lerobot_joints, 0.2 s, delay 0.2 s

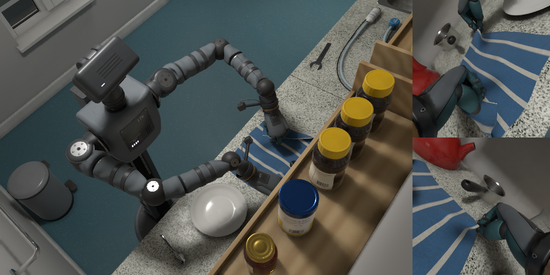R joints 84 -7 -95 62 -135 56 -113, 561 164 960, 16 10 -98, 94 30 18, 0, tips 16 46 124, 23 52 126, 6 44 124, -13 47 121, -28 49 110. L joints 51 82 -55 101 92 -57 -14, 427 342 944, -9 5 -99, -87 48 10, 0, tips 21 -44 80, 17 -48 124, 6 -44 74, -10 -40 66, -22 -38 60. Torso joints 751. Camera 866 -317 2136, -45 36 -82, 76 64 -14
{"right_j1.pos": 84.2, "right_j2.pos": -6.9, "right_j3.pos": -94.5, "right_j4.pos": 61.7, "right_j5.pos": -135.0, "right_j6.pos": 56.2, "right_j7.pos": -112.6, "right_grip.pos": 0, "right_thumb_x.pos": 16.4, "right_thumb_y.pos": 45.6, "right_thumb_z.pos": 123.7, "right_index_x.pos": 22.7, "right_index_y.pos": 51.8, "right_index_z.pos": 126.2, "right_middle_x.pos": 5.7, "right_middle_y.pos": 44.1, "right_middle_z.pos": 124.2, "right_ring_x.pos": -12.9, "right_ring_y.pos": 46.9, "right_ring_z.pos": 121.1, "right_little_x.pos": -27.6, "right_little_y.pos": 48.6, "right_little_z.pos": 109.6, "left_j1.pos": 50.6, "left_j2.pos": 82.2, "left_j3.pos": -54.8, "left_j4.pos": 100.9, "left_j5.pos": 91.7, "left_j6.pos": -56.6, "left_j7.pos": -14.2, "left_grip.pos": 0, "left_thumb_x.pos": 21.3, "left_thumb_y.pos": -44.5, "left_thumb_z.pos": 80.4, "left_index_x.pos": 17.2, "left_index_y.pos": -47.7, "left_index_z.pos": 124.5, "left_middle_x.pos": 5.9, "left_middle_y.pos": -43.8, "left_middle_z.pos": 74.0, "left_ring_x.pos": -10.1, "left_ring_y.pos": -40.0, "left_ring_z.pos": 65.8, "left_little_x.pos": -22.2, "left_little_y.pos": -38.5, "left_little_z.pos": 60.1, "t1.pos": 750.5}

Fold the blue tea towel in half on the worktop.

{"right_j1.pos": 84.3, "right_j2.pos": -7.0, "right_j3.pos": -94.5, "right_j4.pos": 61.7, "right_j5.pos": -135.0, "right_j6.pos": 56.2, "right_j7.pos": -112.6, "right_grip.pos": 0, "right_thumb_x.pos": 20.3, "right_thumb_y.pos": 79.4, "right_thumb_z.pos": 103.8, "right_index_x.pos": 18.1, "right_index_y.pos": 27.6, "right_index_z.pos": 114.7, "right_middle_x.pos": 4.8, "right_middle_y.pos": 36.6, "right_middle_z.pos": 119.6, "right_ring_x.pos": -12.9, "right_ring_y.pos": 47.3, "right_ring_z.pos": 121.1, "right_little_x.pos": -27.5, "right_little_y.pos": 48.5, "right_little_z.pos": 109.6, "left_j1.pos": 49.5, "left_j2.pos": 84.6, "left_j3.pos": -54.9, "left_j4.pos": 100.8, "left_j5.pos": 94.2, "left_j6.pos": -55.4, "left_j7.pos": -16.9, "left_grip.pos": 0, "left_thumb_x.pos": 21.2, "left_thumb_y.pos": -44.4, "left_thumb_z.pos": 80.3, "left_index_x.pos": 16.5, "left_index_y.pos": -47.8, "left_index_z.pos": 124.6, "left_middle_x.pos": 5.9, "left_middle_y.pos": -43.8, "left_middle_z.pos": 73.9, "left_ring_x.pos": -10.2, "left_ring_y.pos": -40.0, "left_ring_z.pos": 65.8, "left_little_x.pos": -21.8, "left_little_y.pos": -37.6, "left_little_z.pos": 60.6, "t1.pos": 750.4}
